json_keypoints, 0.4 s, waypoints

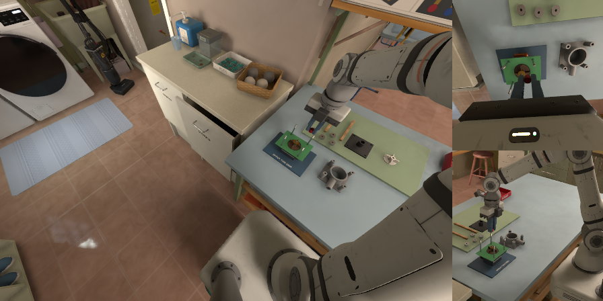R 463 232 168, 0 0 -100, 0 -100 0, 14. Base. Camera -27 198 626, 38 37 -85, 69 -72 0
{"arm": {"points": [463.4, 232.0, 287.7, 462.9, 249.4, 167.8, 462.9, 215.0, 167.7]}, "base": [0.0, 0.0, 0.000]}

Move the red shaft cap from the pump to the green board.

{"arm": {"points": [569.8, 128.6, 224.6, 569.4, 143.0, 104.6, 569.4, 114.1, 104.6]}, "base": [0.1, 0.0, 0.000]}
